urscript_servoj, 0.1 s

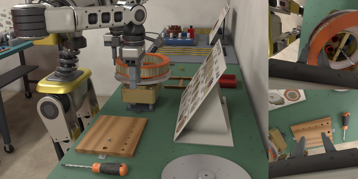R joints 105 72 -104 121 -86 88 -132, 365 -297 212, 0 0 -100, 1 -100 0, 46. L joints 107 11 -104 133 -85 71 30, 220 12 184, 0 0 -100, 100 1 0, 24. Torso joints 471. Base. Camera 586 -1163 529, -24 90 -36, 97 24 -4
servoj([1.8371, 1.2490, -1.8194, 2.1039, -1.4936, 1.5364, -2.3103]) # right
rq_move(148) # right
servoj([1.8631, 0.1922, -1.8235, 2.3178, -1.4820, 1.2347, 0.5177]) # left
rq_move(199) # left
set_torso([0.471])
set_base([0.000, 0.000, 0.0000])

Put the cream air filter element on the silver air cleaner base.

servoj([1.8602, 0.1894, -1.8308, 2.3223, -1.4982, 1.2307, 0.5281]) # left
rq_move(208) # left
